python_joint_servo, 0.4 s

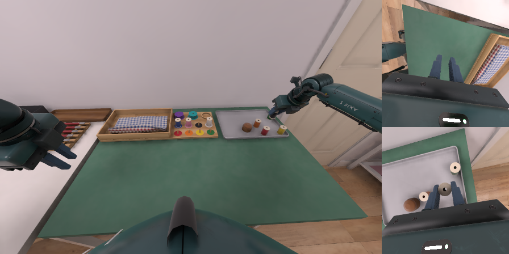R joints 77 63 -74 81 -106 65 18, 601 -430 84, 50 0 -87, 1 -100 1, 27. L joints 98 84 -79 137 -82 97 -37, 317 312 152, 15 0 -99, 99 0 15, 18. Torso joints 282. Base. Camera 113 -4 438, 75 -3 -66, -4 -100 0
right.servo_j([1.346, 1.099, -1.290, 1.409, -1.846, 1.136, 0.306])
right.gripper.move(0.027)
left.servo_j([1.716, 1.474, -1.382, 2.383, -1.436, 1.699, -0.653])
left.gripper.move(0.018)
torso.move(0.282)
base.move(0.000, 0.000, 0.000)

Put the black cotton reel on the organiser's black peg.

right.servo_j([1.393, 1.025, -1.302, 1.529, -1.916, 1.222, 0.488])
right.gripper.move(0.024)
left.servo_j([1.717, 1.473, -1.381, 2.382, -1.434, 1.700, -0.653])
